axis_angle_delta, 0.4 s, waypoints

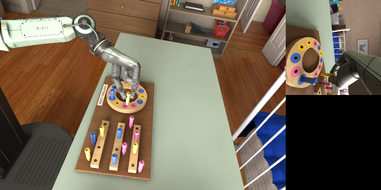R 523 20 96, 27 -66 -70, 95 30 8, 0, tips 19 41 148, 22 67 151, 8 54 76, -14 52 67. Camera 573 -467 582, 0 71 -70, 98 13 13

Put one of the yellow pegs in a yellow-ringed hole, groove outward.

position: 3.0 4.4 -0.5; rotation: 0.03 -0.05 1.00 17.1; gripper: 0.0; thumb: 0.1 1.0 -0.3; index: 0.1 -1.0 -0.3; middle: 0.0 0.0 0.1; ring: 0.0 0.0 0.0
